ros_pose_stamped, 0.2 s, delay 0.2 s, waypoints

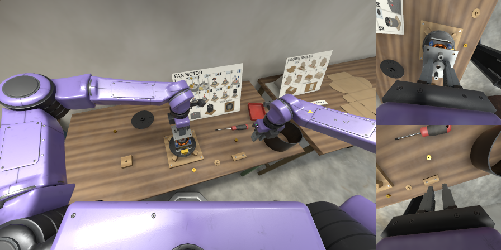R 399 -319 171, 0 0 -100, 10 -99 0, 22. L 415 29 215, 1 0 -100, -97 -26 -1, 28. Base. Head 0 57. Camera 120 0 714, 54 0 -84, 0 -100 0
right_pose: {position: {x: 0.3987, y: -0.3194, z: 0.1711}, orientation: {x: 0.999, y: 0.052, z: -0.001, w: 0.000}}
right_gripper: {position: 0.0217}
left_pose: {position: {x: 0.4155, y: 0.0289, z: 0.2154}, orientation: {x: -0.793, y: 0.609, z: -0.002, w: 0.004}}
left_gripper: {position: 0.0276}
base: {forward: 0.0000, left: 0.0000, turn_left: 0.000}
head: {pan: 0.002, tilt: 1.001}

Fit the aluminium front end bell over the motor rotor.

right_pose: {position: {x: 0.3987, y: -0.3188, z: 0.1716}, orientation: {x: 0.999, y: 0.048, z: -0.002, w: 0.000}}
left_pose: {position: {x: 0.4153, y: 0.0288, z: 0.2068}, orientation: {x: -0.796, y: 0.606, z: -0.001, w: -0.002}}
left_gripper: {position: 0.0172}
base: {forward: 0.0001, left: 0.0000, turn_left: -0.001}
head: {pan: 0.002, tilt: 0.999}
